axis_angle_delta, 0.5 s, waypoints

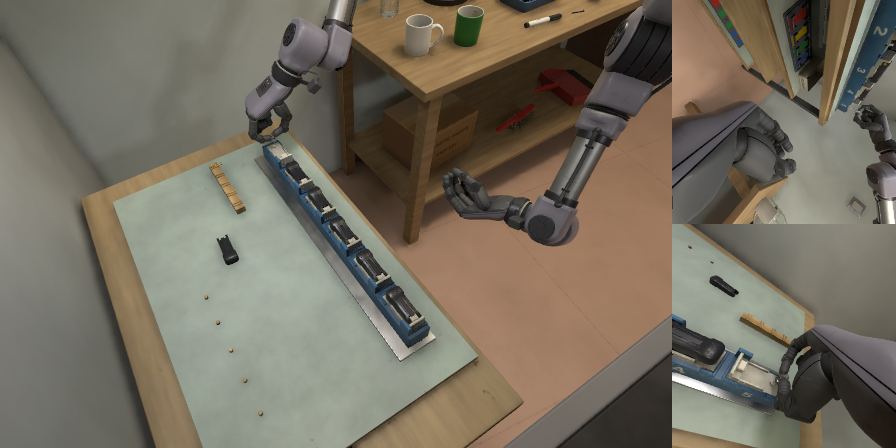R 178 -461 81, 0 0 -100, 74 -68 0, 0, tips 15 35 108, 22 56 109, 5 45 62, -12 43 55, -28 40 51. L 100 -61 41, -45 -80 40, -11 50 86, 10, tips 15 -34 124, 22 -59 125, 5 -59 125, -12 -60 122, -31 -61 110. Base. Camera 776 20 707, -54 -30 -78, -43 90 -5

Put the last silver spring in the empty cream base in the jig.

right position: 0.1 0.0 -0.3; gripper: 0.0; thumb: 0.1 0.5 -0.2; index: -0.1 -0.6 -0.3; middle: 0.0 -0.1 0.1; ring: 0.0 -0.1 0.1; little: 0.0 0.0 0.0
left gripper: 1.0; thumb: 0.0 0.0 0.0; index: 0.0 0.0 -0.1; middle: 0.0 0.1 -0.1; ring: 0.0 0.0 0.0; little: 0.0 -0.1 0.0
base: 0.0 0.0 0.0
